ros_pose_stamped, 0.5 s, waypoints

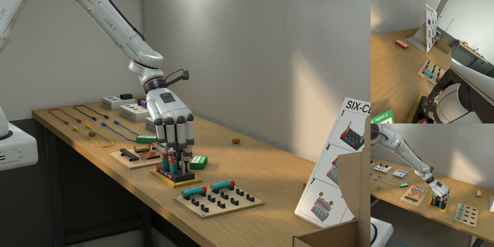R 527 -317 71, 6 -7 -100, -12 -99 6, 4, tips 22 48 177, 22 84 179, 9 63 95, -14 59 84, -31 58 76. Camera -331 -1728 567, 51 83 -24, 85 -53 -3
pose: {position: {x: 0.5265, y: -0.3169, z: 0.0712}, orientation: {x: 0.997, y: -0.060, z: 0.031, w: 0.034}}
gripper: {position: 0.0040}
thumb: {thumb_x: 0.0219, thumb_y: 0.0482, thumb_z: 0.1767}
index: {index_x: 0.0223, index_y: 0.0841, index_z: 0.1785}
middle: {middle_x: 0.0094, middle_y: 0.0630, middle_z: 0.0946}
ring: {ring_x: -0.0142, ring_y: 0.0590, ring_z: 0.0842}
little: {little_x: -0.0309, little_y: 0.0576, little_z: 0.0761}

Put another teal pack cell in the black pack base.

pose: {position: {x: 0.5266, y: -0.3169, z: 0.0714}, orientation: {x: 0.997, y: -0.060, z: 0.031, w: 0.034}}
gripper: {position: 0.0100}
thumb: {thumb_x: 0.0221, thumb_y: 0.0435, thumb_z: 0.1769}
index: {index_x: 0.0222, index_y: 0.0882, index_z: 0.1786}
middle: {middle_x: 0.0093, middle_y: 0.0629, middle_z: 0.0949}
ring: {ring_x: -0.0146, ring_y: 0.0586, ring_z: 0.0846}
little: {little_x: -0.0298, little_y: 0.0575, little_z: 0.0769}
